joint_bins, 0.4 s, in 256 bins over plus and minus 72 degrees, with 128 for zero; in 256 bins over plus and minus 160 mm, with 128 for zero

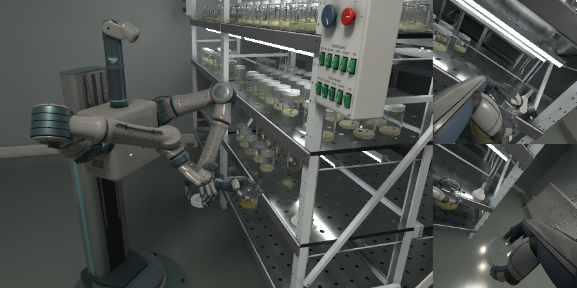R joints 140 48 48 137 53 68 -115, 443 -85 163, 0 0 -100, 99 13 0, 56, tips 15 11 123, 22 83 123, 4 81 123, -13 72 119, -27 76 107. L joints 114 21 24 127 -128 -114 -91, 534 157 79, 89 -34 -30, -36 -93 0, 45, tips 15 -16 122, 21 -78 122, 4 -74 123, -13 -78 119, -28 -82 106. Torso joints 501. Camera 940 -923 729, -43 83 -36, 88 47 0

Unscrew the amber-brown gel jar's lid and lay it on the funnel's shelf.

128 128 128 128 128 128 128 111 128 128 128 128 128 128 128 128 128 128 128 128 128 128 128 129 134 125 111 136 140 121 82 128 128 128 128 128 128 128 128 128 128 128 128 128 128 128 128
